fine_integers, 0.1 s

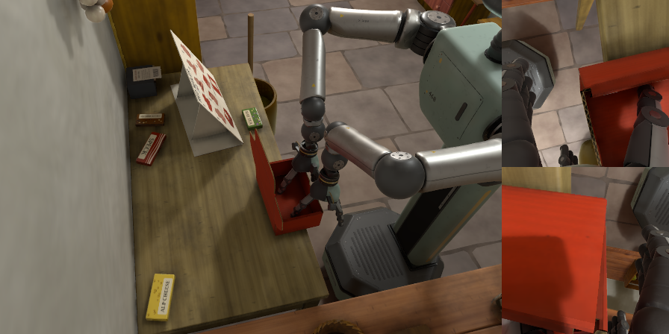R 489 -71 840, 16 22 -96, -97 -17 -20, 126, tips 0 -77 144, 23 74 146, 0 74 146, -23 74 147. L 475 70 869, 16 23 -96, 96 -26 10, 126, tips 0 77 145, 23 -74 147, 0 -74 147, -23 -74 147. Base. Camera 837 644 1961, -14 -59 -79, -97 23 1
48864,-7132,84007,-22141,18257,251,12610,0,-7682,14445,2303,7385,14647,0,7441,14625,-2303,7425,14653,47457,7022,86869,-23886,-18555,-4146,12610,0,7702,14454,2303,-7414,14662,0,-7406,14671,-2303,-7382,14653,0,0,0

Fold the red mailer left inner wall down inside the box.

48270,-7578,82332,-22660,18784,1028,11851,0,-5274,15170,2303,7415,14717,0,7435,14625,-2303,7418,14659,47495,7090,86708,-23827,-18556,-4060,12610,0,7287,14627,2303,-7365,14684,0,-7422,14665,-2303,-7375,14659,2,10,1
